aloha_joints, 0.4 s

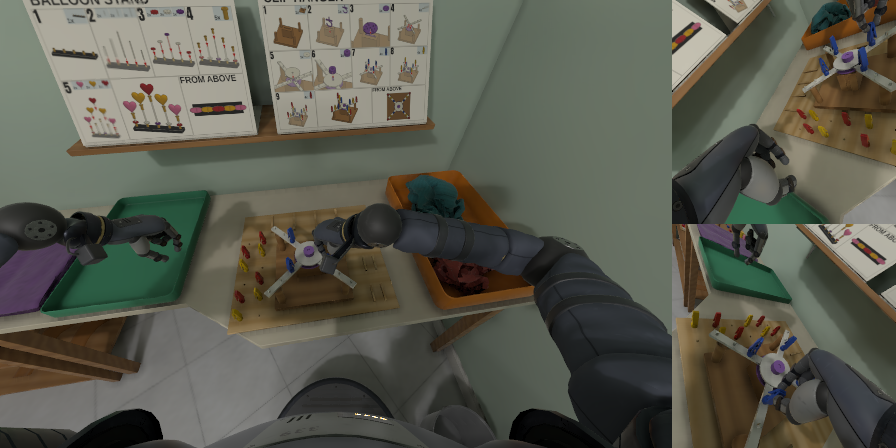R joints 62 30 -75 122 45 -72 41, 435 21 163, 2 3 -100, 69 73 4, 0, tips 15 37 124, 16 58 126, 6 45 63, -10 43 56, -22 42 51. L joints 87 96 -97 116 94 -45 -13, 433 402 181, 0 0 -100, -87 50 0, 8, tips 15 -31 124, 16 -63 126, 6 -44 74, -10 -40 66, -22 -39 60. Torso joints 707. Base. Head 0 49. Camera 127 0 636, 66 0 -75, 0 -100 0
[1.527, 1.672, -1.699, 2.023, 1.638, -0.779, -0.230, 0.08, 0.015, -0.031, 0.124, 0.016, -0.063, 0.126, 0.006, -0.044, 0.074, -0.010, -0.040, 0.066, -0.022, -0.039, 0.060, 1.089, 0.528, -1.315, 2.130, 0.780, -1.249, 0.722, 0.00, 0.015, 0.037, 0.124, 0.016, 0.058, 0.126, 0.006, 0.045, 0.063, -0.010, 0.043, 0.056, -0.022, 0.042, 0.051, 0.707, 0.000, 0.000, 0.000, 0.000, 0.853]

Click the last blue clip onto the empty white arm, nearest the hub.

[1.450, 1.375, -1.707, 1.832, 1.972, -0.847, -0.867, 0.08, 0.015, -0.031, 0.124, 0.016, -0.063, 0.126, 0.006, -0.044, 0.074, -0.010, -0.040, 0.066, -0.021, -0.039, 0.060, 1.121, 0.526, -1.289, 2.142, 0.825, -1.280, 0.722, 0.06, 0.015, 0.033, 0.124, 0.016, 0.062, 0.126, 0.006, 0.044, 0.063, -0.010, 0.043, 0.056, -0.022, 0.042, 0.050, 0.707, 0.000, 0.000, 0.000, 0.000, 0.853]
